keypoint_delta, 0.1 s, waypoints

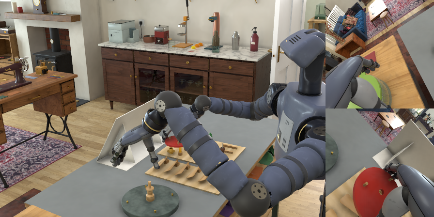R 50 767 1621, -1 100 1, -97 -2 26, 96, tips 16 -18 119, 21 117 117, 4 115 120, -12 112 119, -28 109 99. L -89 539 1012, 0 100 0, 94 0 -35, 96, tips 15 12 123, 21 -106 124, 4 -106 125, -13 -107 122, -28 -104 102. Base. Camera 930, -1 35 94, 100 3 0

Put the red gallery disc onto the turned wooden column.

R450497421500500498500501497t500509503i499492504m500497501r500501499l500499501 L500500500500500499500500500 B500500500
